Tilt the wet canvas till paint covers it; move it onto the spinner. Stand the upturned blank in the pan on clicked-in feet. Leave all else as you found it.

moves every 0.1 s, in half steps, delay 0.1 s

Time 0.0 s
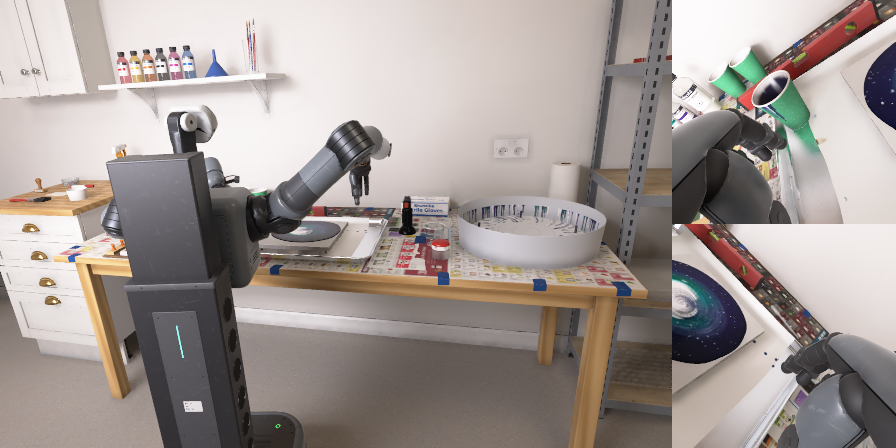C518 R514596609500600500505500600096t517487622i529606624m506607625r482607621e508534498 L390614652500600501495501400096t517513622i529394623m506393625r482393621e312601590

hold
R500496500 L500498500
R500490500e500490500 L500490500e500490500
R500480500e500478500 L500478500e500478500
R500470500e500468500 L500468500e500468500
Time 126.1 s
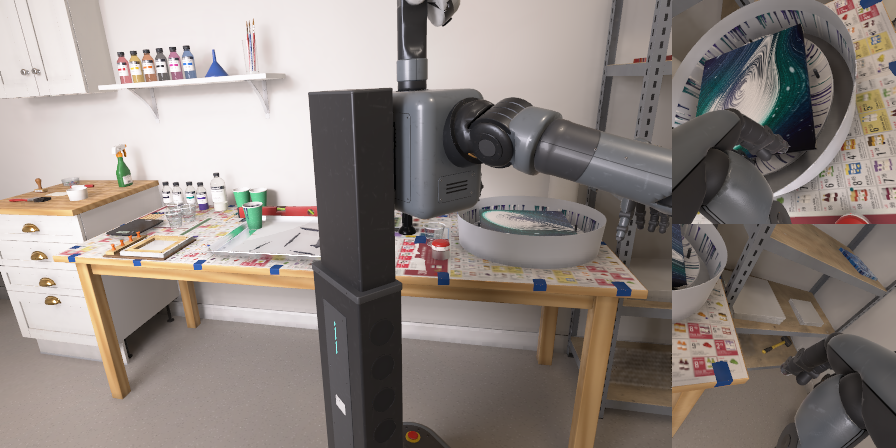C518 R674596486499600502588500547096t517487622i529604624m506607625r482607621e620543388 L604594595467594493407467483096t517513622i529398625m506393625r482393621e509521608

B431505424
L497498500 B429505421
B429505422
B429506421
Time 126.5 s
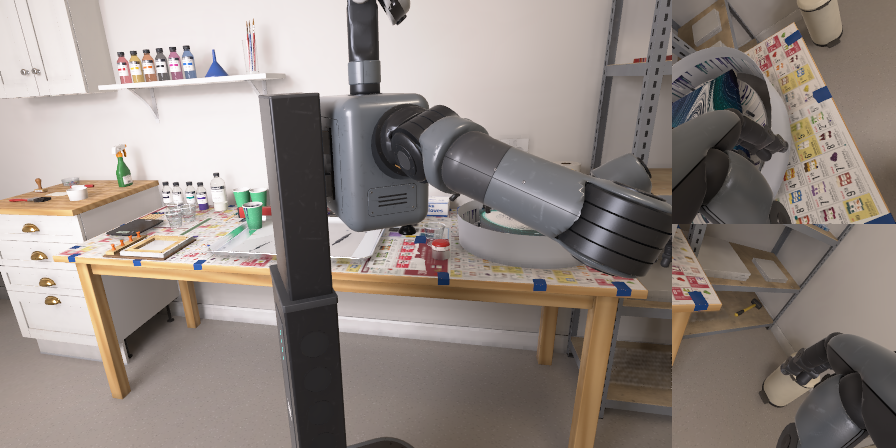C518 R644596441499600502597500526096t517487622i529604624m506607625r482607621e568543358 L601593563467594500406467505096t517513622i529398625m506393625r482393621e511521598

B428506421
B430505424
B432505428
L502502504 B434505427
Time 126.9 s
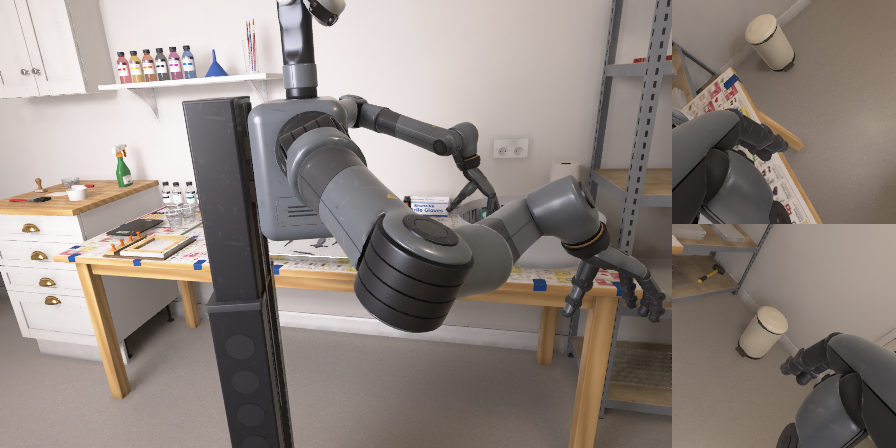C518 R601596402500600503600500501096t517487622i529604624m506607625r482607621e509543340 L589593531468594509410467528096t517513622i529398625m506393625r482393621e512521587

B436505429
B441504435
B445504441
B449503445
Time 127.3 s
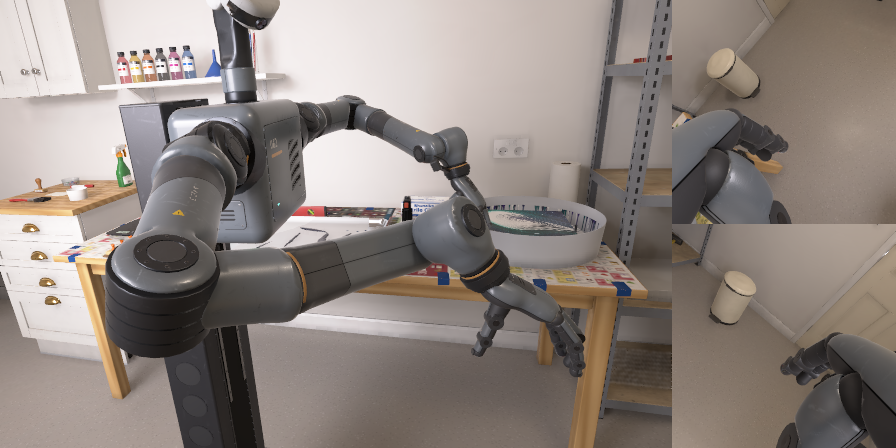C518 R557596378501600502598500480096t517487622i529604624m506607625r482607621e453543337 L573593506471594515418467547096t517513622i529398625m506393625r482393621e510521578

L502502504 B455503451
B461503458
B467502464
R504502501 B473502474
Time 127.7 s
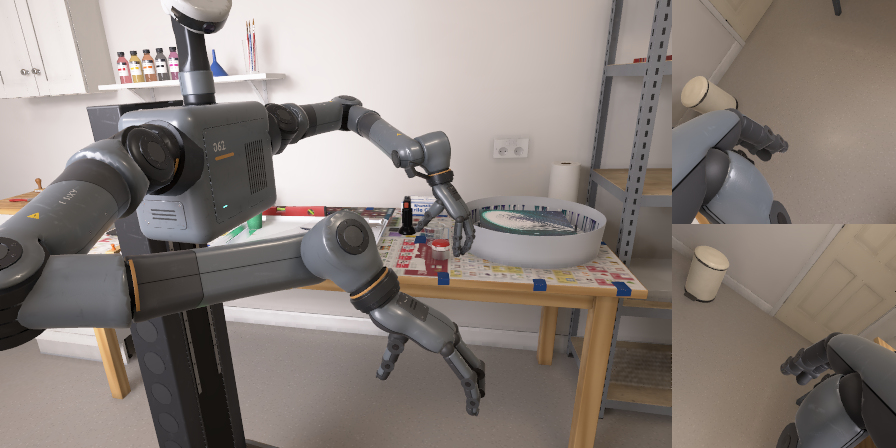C518 R521596366501600502593500464096t517487622i529604624m506607625r482607621e412543343 L558593491474594520427467560096t517513622i529398625m506393625r482393621e507521571

L504502501 B479501481
B486501489
R506500502 L503502503 B493501495
B497501501
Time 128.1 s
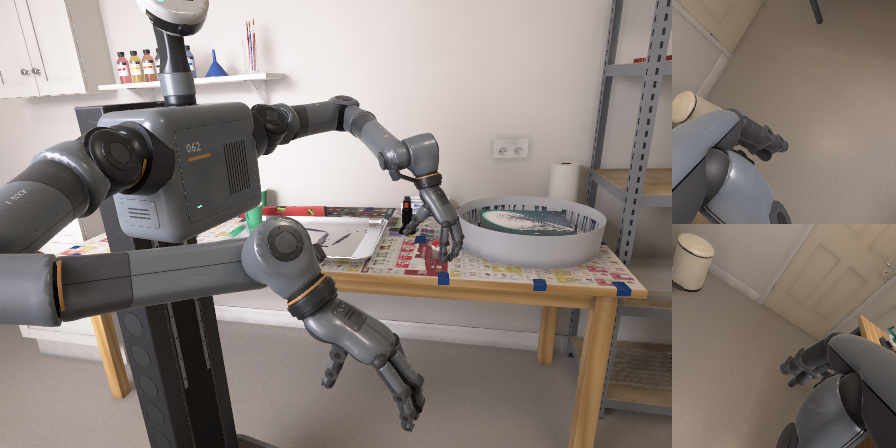C518 R505596364501600502591500458096t517487622i529604624m506607625r482607621e395543348 L550593485475594522431467564096t517513622i529398625m506393625r482393621e505521569

B494501506
B486501513
R494498501 B478500523
R492494504 L492494506 B471500536
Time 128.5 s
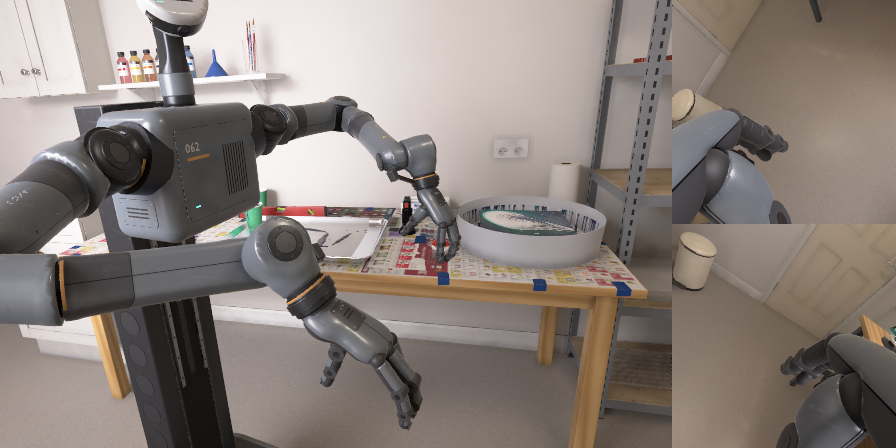C518 R505597366500600502591501458096t517487622i529604624m506607625r482607621e393543349 L549594487474594522431466564096t517513622i529398625m506393625r482393621e501521571

L494496508 B465499545
R499498504 L499500504498498499500 B459498552
B452497559
R499500502 L496498502 B447496563
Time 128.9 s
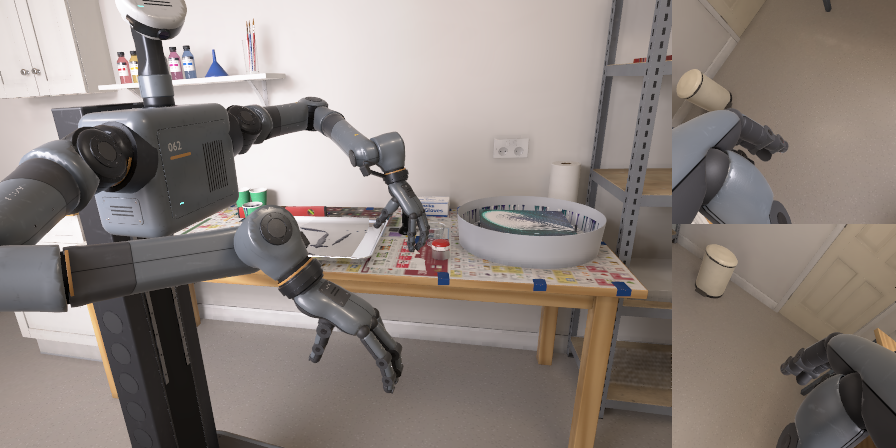C518 R501596382500600502595500468096t517487622i529604624m506607625r482607621e392543354 L533594508473594518424467556096t517513622i529398625m506393625r482393621e477521586

L493496502 B443496566
B439495568
B434494571
B431494574
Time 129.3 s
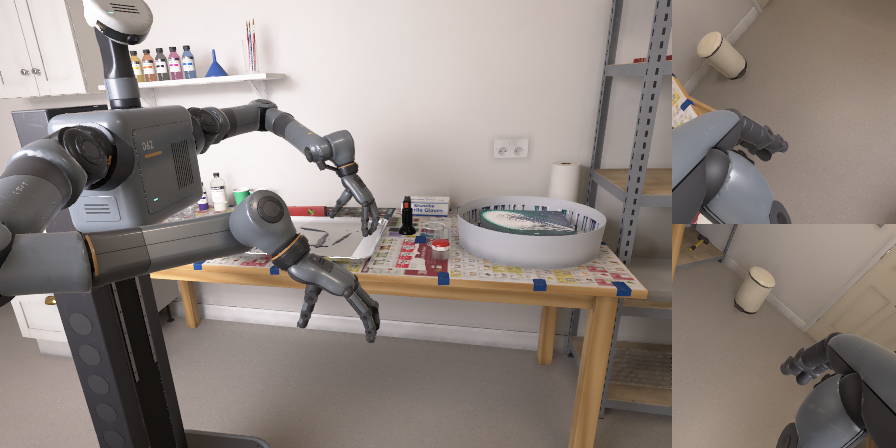C518 R494596409500600502599500485096t517487622i529604624m506607625r482607621e392544362 L502593539470595513415467542096t517513622i529398625m506393625r482393621e433521606

B430493573
R497498500 B429493572
B428493571
B428494569
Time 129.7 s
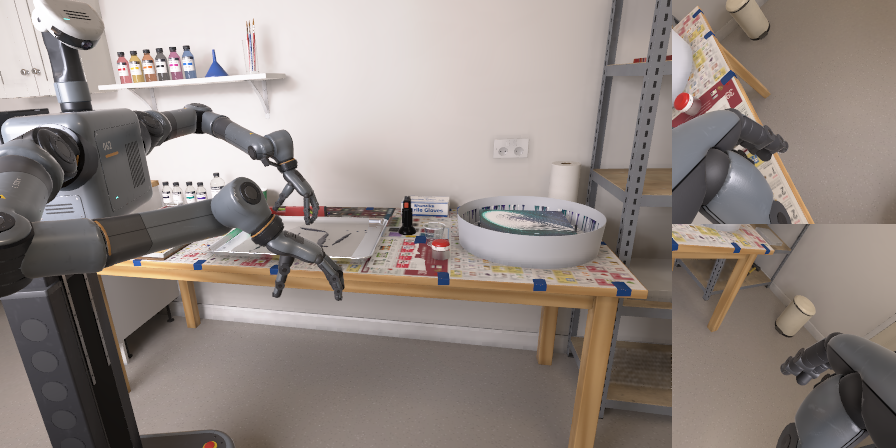C518 R478596441500600502600500508096t517487622i529604624m506607625r482607621e390544372 L456593569468595506408467521096t517513622i529398625m506393625r482393621e375521618

B430494567
B430494567
R500500497 B433494565
B436495561
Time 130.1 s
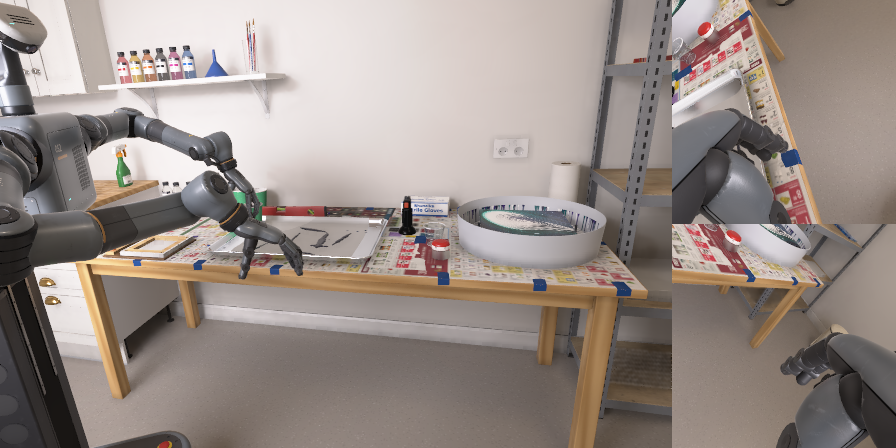C518 R455596467499600502596500530096t517487622i529604624m506607625r482607621e384544381 L406594587467595499405467501096t517513622i529398625m506393625r482393621e315521617

B440495557
B445496552
B450496547
B455497540
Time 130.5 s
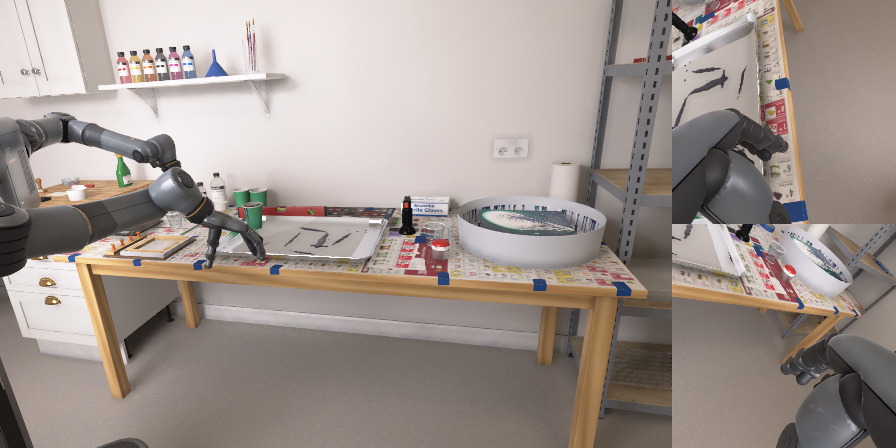C518 R431596485499600502588500547096t517487622i529604624m506607625r482607621e378544387 L360593594468595492407468483096t517513622i529398625m506393625r482393621e265521606

B461497534
R503502497 B467498527
L506500499 B474498520
B481499512
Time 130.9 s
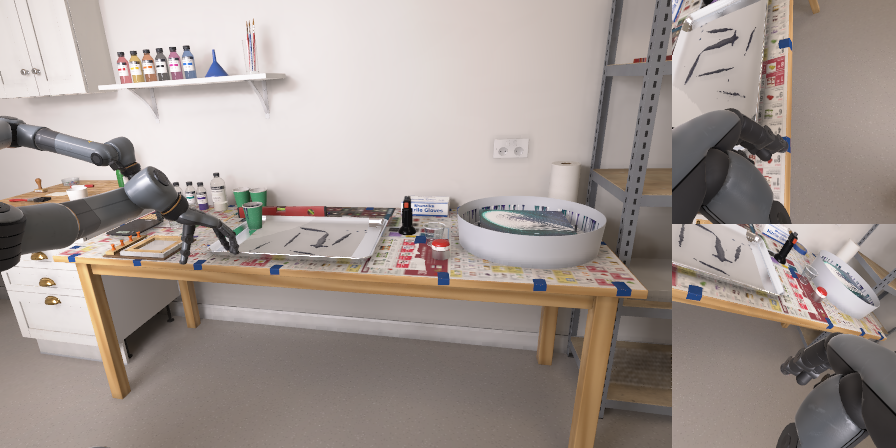C518 R413596495499600502581500558096t517487622i529604624m506607625r482607621e373544390 L329593593470595488410468471096t517513622i529398625m506393625r482393621e233521594

L506502499 B488499505
hold
B503499504
B511499516
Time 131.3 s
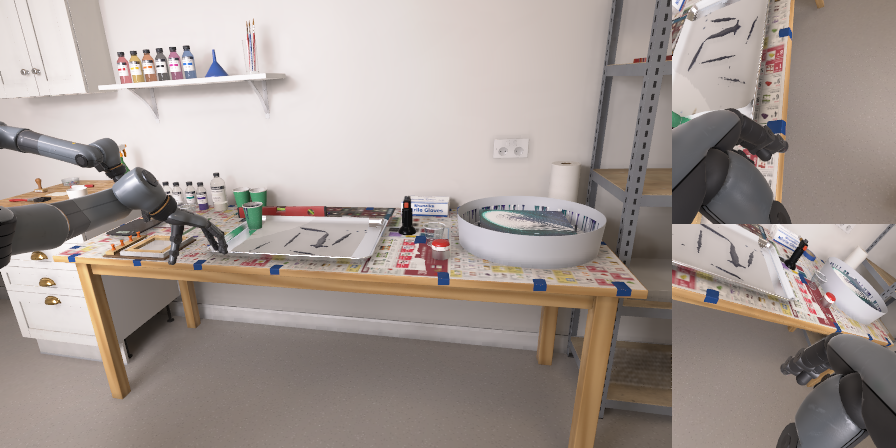C518 R407596495499600502580500560096t517487622i529604624m506607625r482607621e370544389 L321593591470595488411468468096t517513622i529398625m506393625r482393621e225521589

B519500533
L501502506 B526500550
R501500508 B532501562
L498502506 B537502572
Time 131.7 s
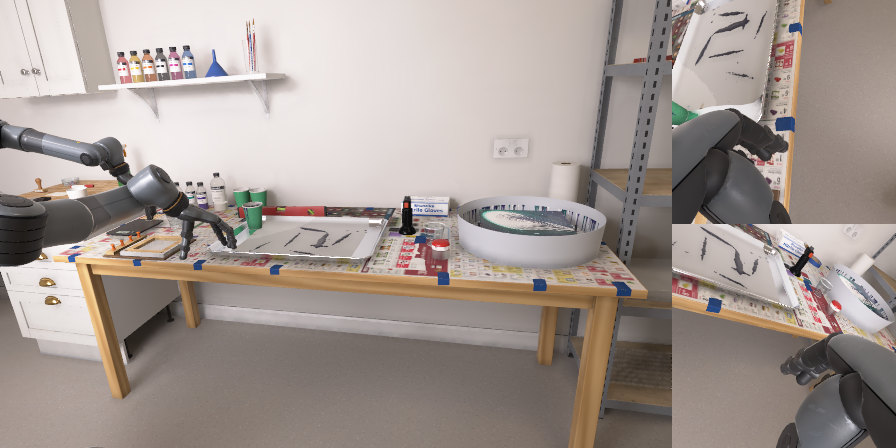C518 R412596506498600502576500564096t517487622i529604624m506607625r482607621e380543399 L320593598470595486413467464096t517513622i529398625m506393625r482393621e225521592

B543504580
B547504584
L499502502 B550505585
B552506587
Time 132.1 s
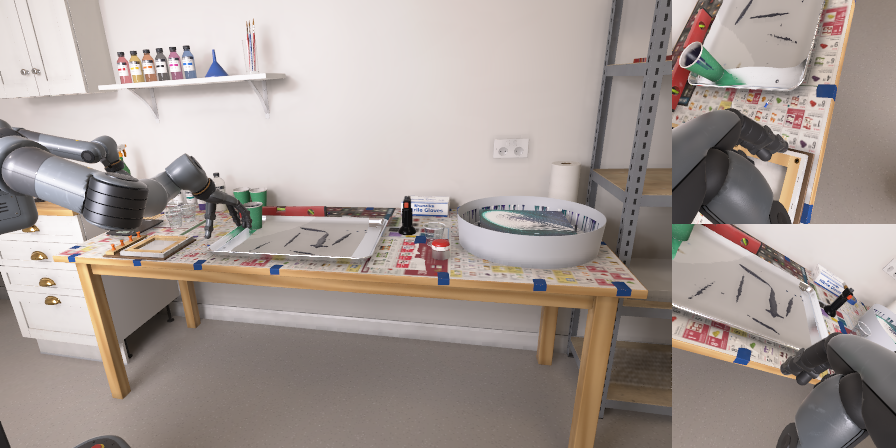C518 R414596547498600501562500578096t517487622i529604624m506607625r482607621e404544436 L306593618474595481422467447096t517513622i529398625m506393625r482393621e214521592

B552506586
R496500502 B551506581
B548506575
B545505570
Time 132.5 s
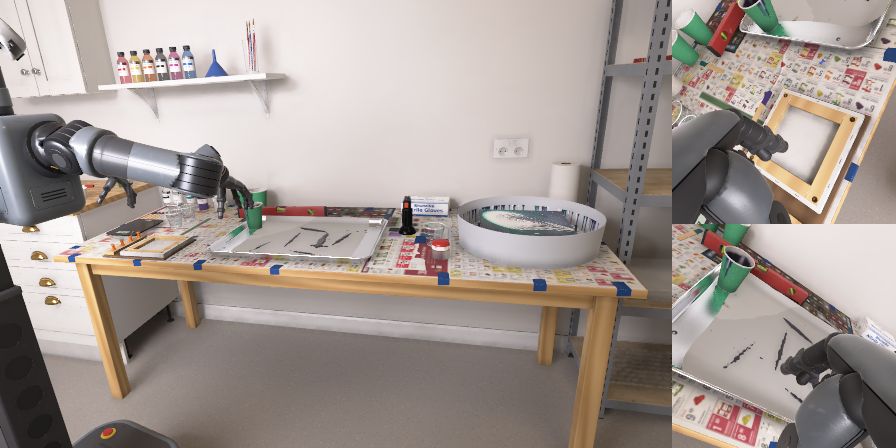C518 R406596596498600501541500591096t517487622i529604624m506607625r482607621e423544486 L283594639479594475437467430096t517513622i529398625m506393625r482393621e200521591

R500498497 B541505560
L500498497 B536504550
L501498498 B528503539
R501498496500500500500 Le502494501 B521503526
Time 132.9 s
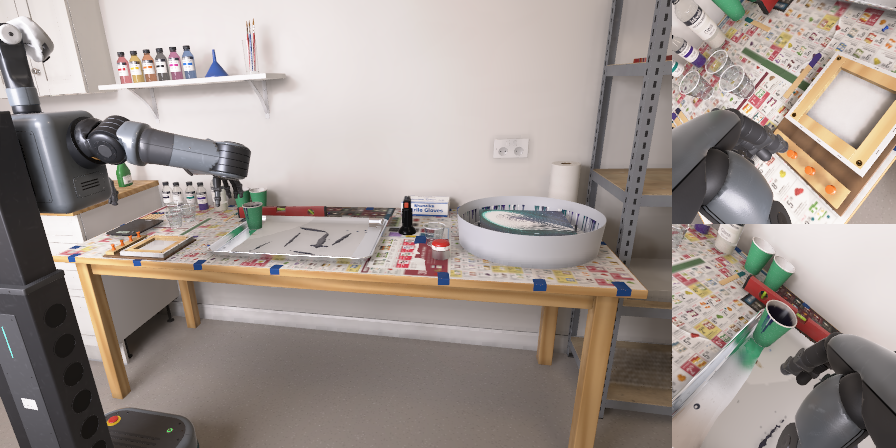C518 R390596634498600500522500598096t517487622i529604624m506607625r482607621e430544529 L262594651485594471452467418096t517513622i529398625m506393625r482393621e190521587

B514503516
R504496493 L504496495 B506502506
hold
hold
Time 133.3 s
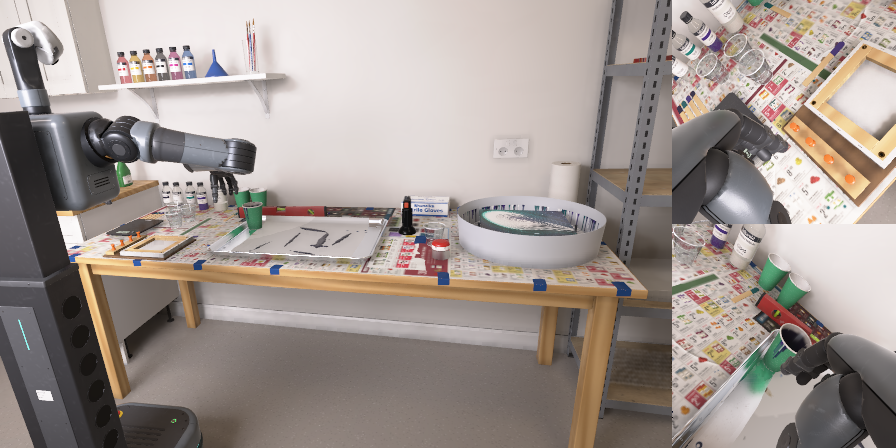C518 R385596645498600500516501599096t517487622i529604624m506607625r482607621e430544542 L256594655487594470457467416096t517513622i529398625m506393625r482393621e188520588

hold
L499500502
hold
hold
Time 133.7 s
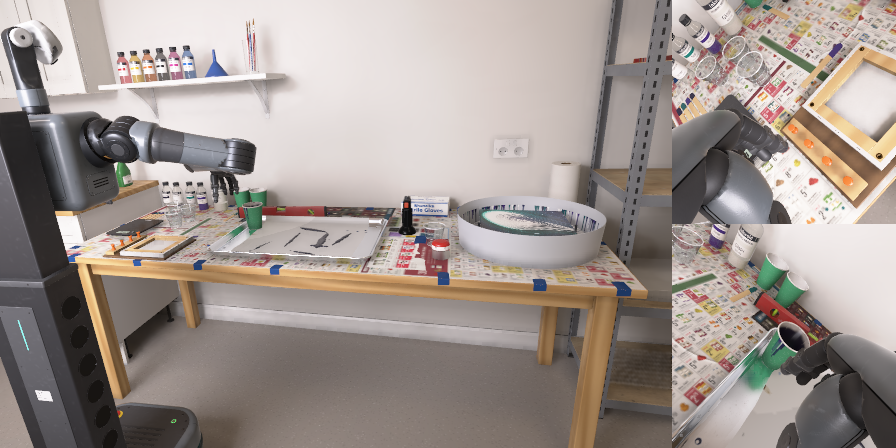C518 R385596643498600500517500599096t517487622i529604624m506607625r482607621e430544541 L256593655486595470457467416096t517513622i529398625m506393625r482393621e188520588

hold
hold
hold
B500500500
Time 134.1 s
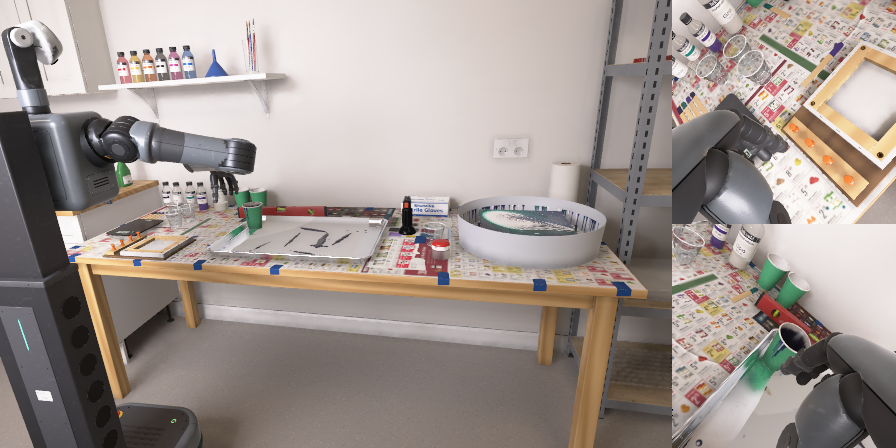C518 R385596644498600500516500599096t517487622i529604624m506607625r482607621e430544542 L256593655487595470457467416096t517513622i529398625m506393625r482393621e188520588

Lr500501500
Lr502518501
Lr504547491
Lr505562462
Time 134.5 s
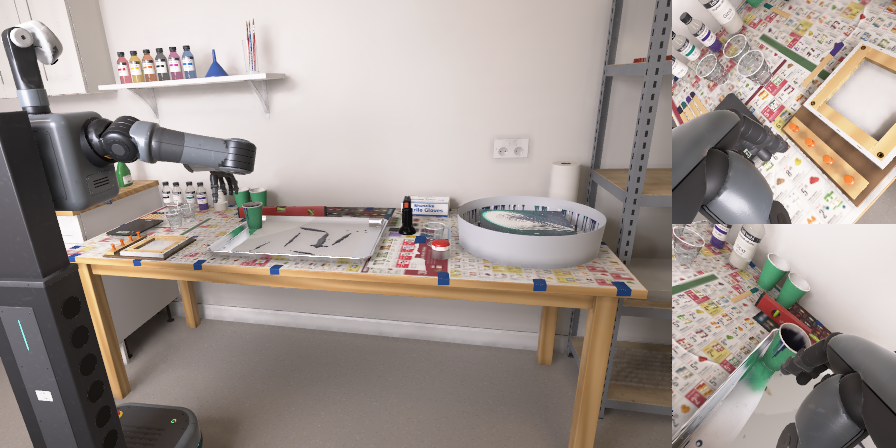C518 R385596644498600500516501599096t517487622i529604624m506607625r482607621e430544542 L256593655487595470457467416096t517513622i529398625m506393625r482398622e188520587

Lr503545447
hold
hold
Lr500500494
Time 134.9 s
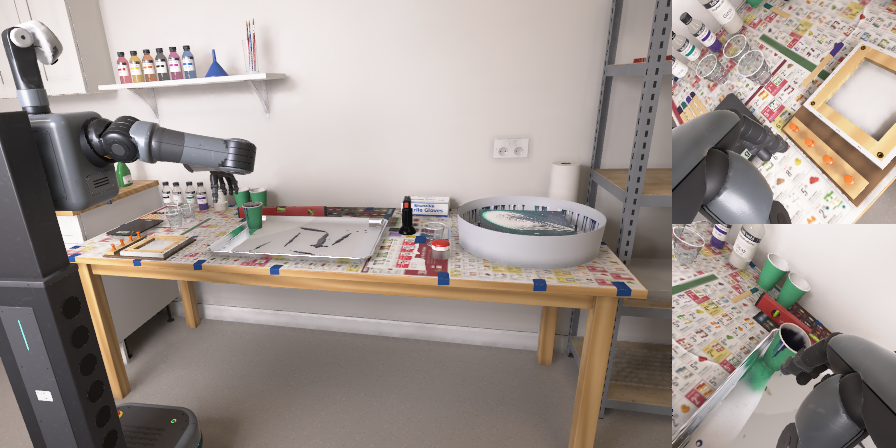C518 R385596644498600500516500599096t517487622i529604624m506607625r482607621e430544542 L256593655487595470457467416096t517513622i529398625m506393625r487460573e188520587

hold
Le498514499
Re500500500 Le497534495
Re500502500 Le495546493
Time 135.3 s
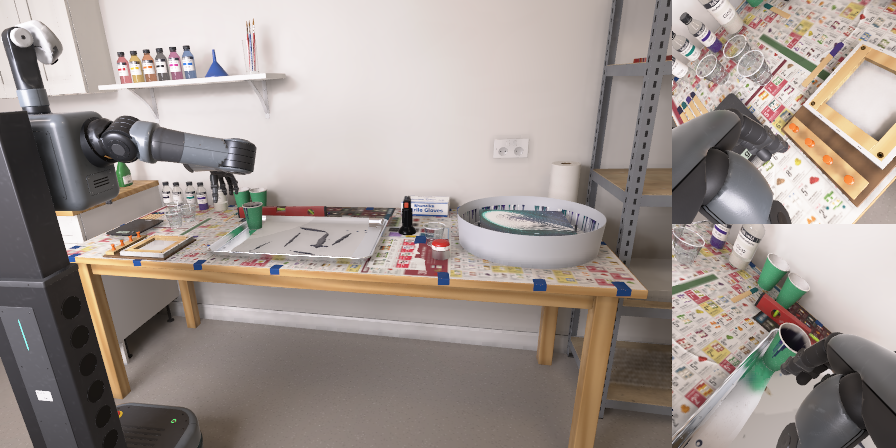C518 R385596644498600500516500599096t517487622i529604624m506607625r482607621e430544542 L256593655486595470457467416096t517513622i529398625m506393625r487460567e187521587

Le498552493
Le499556492
Le504564493
Le506572489
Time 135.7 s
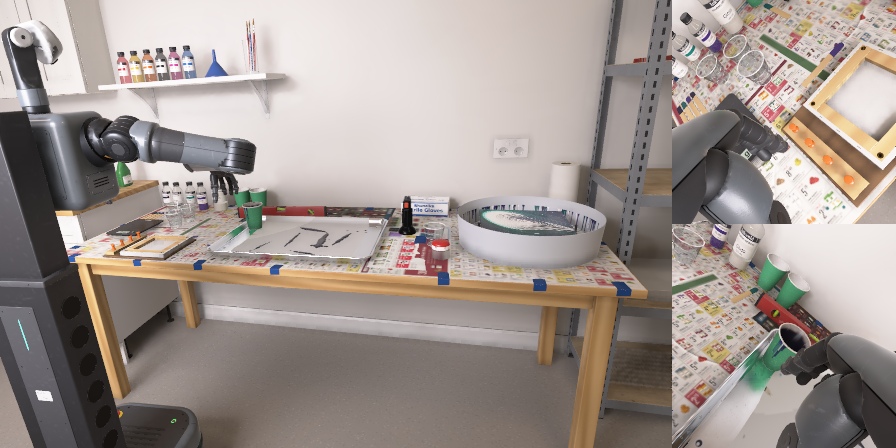C518 R385596644498600500516500599096t517487622i529604624m506607625r482607621e430544542 L256593655486595470457467416096t517513622i529398625m506393625r487460567e187532586

Le512578489
Le517580488
Le525582489
L500498500500500500500e530578491
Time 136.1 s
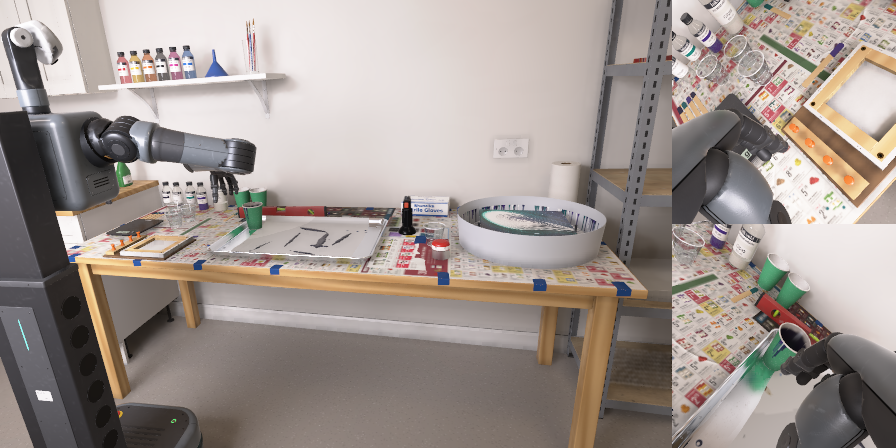C518 R385596644498600500516501599096t517487622i529604624m506607625r482607621e430544542 L256593655487595470457467416096t517513622i529398625m506393625r487460567e189549583

Le522548495
hold
hold
hold
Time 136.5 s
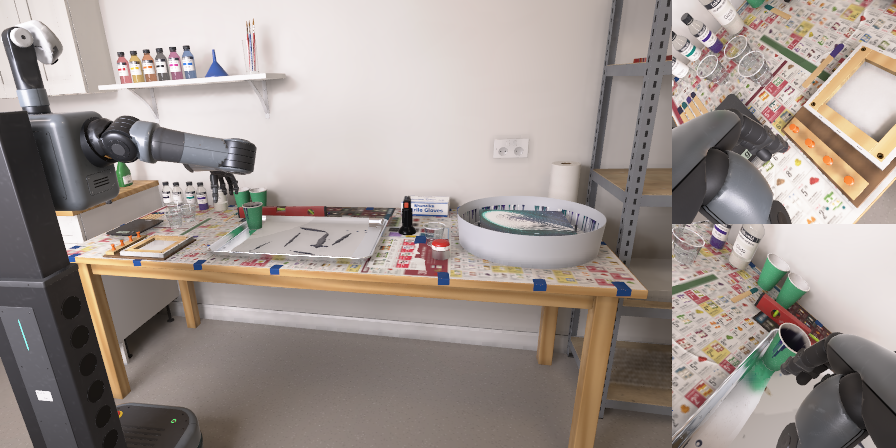C518 R385596644498600500516500599096t517487622i529604624m506607625r482607621e430544542 L256593655487595470457468416096t517513622i529398625m506393625r487460567e194559582

L505512509504502498500t500499500i500499500m500501500
L513526521507506495500t500494502i500504500m500507500
L522546536511512493500t500488502i499510500m500512500
L529560550516516490500t500486502i499511500m500512500
